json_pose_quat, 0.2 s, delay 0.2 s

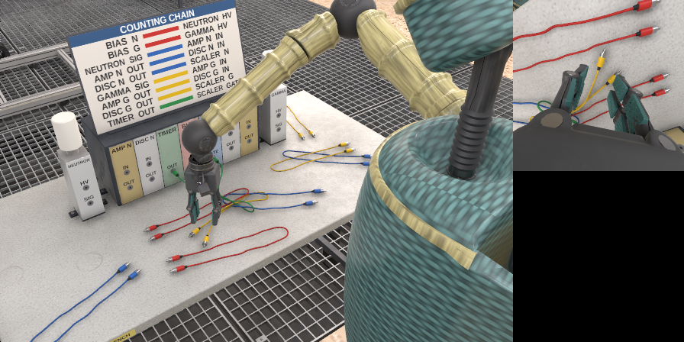R 658 67 72, -4 6 -100, 77 63 0, 45. Camera -209 644 961, 61 -53 -59, -67 -74 -3
{"arm": {"position": [0.658, 0.067, 0.072], "rotation": [0.032, -0.428, -0.903, -0.017], "gripper": 0.045}}

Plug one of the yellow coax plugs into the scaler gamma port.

{"arm": {"position": [0.655, 0.067, 0.070], "rotation": [0.032, -0.424, -0.905, -0.017]}}
